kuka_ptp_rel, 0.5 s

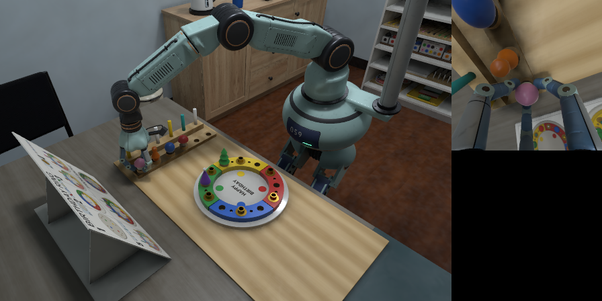R joints 22 57 57 4 58 -59, 588 -244 44, 0 0 -100, 82 57 0, 27, tips 0 -21 147, 19 11 147, -19 11 147. Torso joints 236. Base. Camera 934 518 744, -54 -56 -63, -72 69 0

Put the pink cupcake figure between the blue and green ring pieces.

PTP_REL {A1 0.03, A2 -0.69, A3 0.19, A4 -0.02, A5 0.49, A6 0.01}
GRIP(8.4)
SET_thumb({thumb_x 0.0, thumb_y 3.7, thumb_z -3.6})
SET_index({index_x -7.0, index_y -3.6, index_z -3.6})
SET_middle({middle_x 6.0, middle_y -3.0, middle_z -4.1})
